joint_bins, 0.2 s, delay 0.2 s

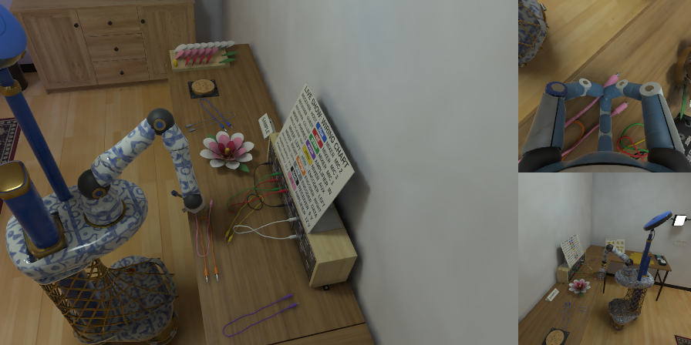R joints -2 50 -36 127 85 62 -110, 419 -40 27, 21 53 -82, 96 6 29, 2, tips 0 -10 133, 6 3 130, -8 6 133. Torso joints 580. Base. Camera 49 -1073 1430, 38 56 -74, 86 -51 5

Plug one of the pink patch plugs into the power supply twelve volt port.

120 113 118 131 114 130 142 0 128 129 127 127 127 126 129 127 127 127 128 128 128
